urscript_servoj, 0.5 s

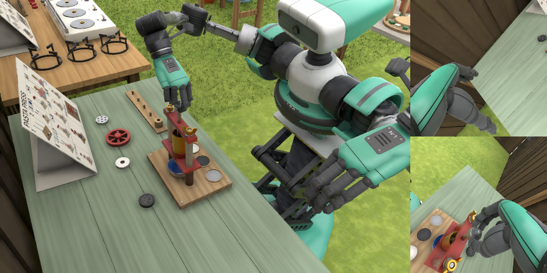R joints 125 43 -88 86 132 -82 -45, 510 -89 1062, 0 -1 -100, -7 100 -1, 22, tips 16 26 125, 24 63 125, 6 64 125, -10 40 66, -21 39 59. L joints 104 66 -28 90 86 -115 4, 459 398 1185, 0 0 -100, -95 30 0, 96, tips 15 12 123, 21 -106 124, 4 -106 125, -13 -107 122, -28 -104 102. Torso joints 158. Base. Camera 836 561 1592, -40 -63 -67, -86 51 3
servoj([2.1816, 0.7432, -1.5287, 1.5057, 2.2957, -1.4271, -0.7926]) # right
rq_move(196) # right
set_thumb([0.016, 0.026, 0.125]) # right
set_index([0.024, 0.063, 0.125]) # right
set_middle([0.006, 0.064, 0.125]) # right
set_ring([-0.010, 0.040, 0.066]) # right
set_little([-0.021, 0.039, 0.059]) # right
servoj([1.8106, 1.1516, -0.4943, 1.5768, 1.5002, -2.0025, 0.0669]) # left
rq_move(0) # left
set_thumb([0.015, 0.012, 0.123]) # left
set_index([0.021, -0.106, 0.124]) # left
set_middle([0.004, -0.106, 0.125]) # left
set_ring([-0.013, -0.107, 0.122]) # left
set_little([-0.028, -0.104, 0.102]) # left
set_torso([0.158])
set_base([0.000, 0.000, 0.0000])

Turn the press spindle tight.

servoj([2.3087, 0.8507, -1.6406, 1.7220, 2.1147, -1.2007, -0.2729]) # right
rq_move(243) # right
set_thumb([0.018, 0.061, 0.111]) # right
set_index([0.021, 0.047, 0.120]) # right
set_middle([0.006, 0.047, 0.118]) # right
set_ring([-0.010, 0.040, 0.061]) # right
set_little([-0.020, 0.040, 0.055]) # right
servoj([1.8118, 1.1514, -0.4939, 1.5750, 1.5003, -2.0032, 0.0660]) # left
set_base([0.000, 0.000, 0.0002])
